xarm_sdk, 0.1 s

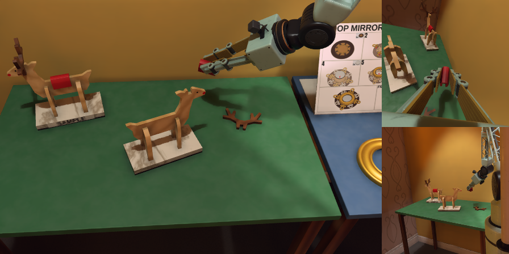R 589 -707 203, 71 -39 -59, -33 -92 20, 26. Camera 713 159 856, -5 -68 -73, -100 7 1
arm.set_servo_cartesian([588.7, -707.4, 203.4, 161.0, -51.2, -4.8])
arm.set_gripper_position(128)

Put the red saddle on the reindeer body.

arm.set_servo_cartesian([633.3, -685.2, 224.4, 158.5, -52.0, 7.2])
arm.set_gripper_position(0)
